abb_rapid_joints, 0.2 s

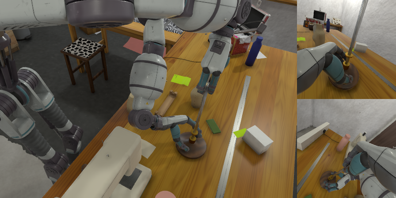R joints 117 4 -119 68 106 -107 164, 743 -4 1121, 1 0 -100, -33 -95 0, 0, tips 20 46 153, 30 62 154, 5 71 156. L joints 90 12 -130 91 16 -86 -172, 735 -6 818, 68 -26 -68, -48 -87 -15, 64, tips 21 -15 153, 30 -100 155, 6 -100 155. Torso joints 545. Base. Camera 657 -584 1602, -14 70 -70, 97 23 3
T_ROB_R: MoveAbsJ [117.4,4.4,-119.0,67.5,105.6,-107.0,164.2], vmax, fine, tool0;
T_ROB_R: g_MoveTo 0.4;
T_ROB_R: Set_thumb [20.0,45.6,153.4];
T_ROB_R: Set_index [30.4,62.0,153.6];
T_ROB_R: Set_middle [5.4,70.7,155.5];
T_ROB_L: MoveAbsJ [89.9,12.2,-129.8,91.1,16.4,-86.0,-171.7], vmax, fine, tool0;
T_ROB_L: g_MoveTo 63.9;
T_ROB_L: Set_thumb [21.0,-15.4,152.8];
T_ROB_L: Set_index [30.1,-99.7,155.0];
T_ROB_L: Set_middle [5.6,-99.8,154.7];
Set_torso [545.4];
Set_base [0.0,0.0,0.0];

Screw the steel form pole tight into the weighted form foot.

T_ROB_R: MoveAbsJ [118.1,5.3,-118.9,70.2,102.7,-105.7,159.3], vmax, fine, tool0;
T_ROB_R: g_MoveTo 0.0;
T_ROB_R: Set_thumb [21.0,46.6,152.4];
T_ROB_R: Set_index [30.5,63.5,153.7];
T_ROB_R: Set_middle [5.4,71.7,155.5];
T_ROB_L: MoveAbsJ [89.8,11.9,-130.1,90.7,16.4,-85.9,-172.1], vmax, fine, tool0;
T_ROB_L: g_MoveTo 68.2;
T_ROB_L: Set_thumb [10.3,-11.1,151.9];
T_ROB_L: Set_index [30.0,-100.0,155.0];
T_ROB_L: Set_middle [4.9,-99.6,155.0];
Set_torso [544.6];
Set_base [-0.1,0.0,0.0];
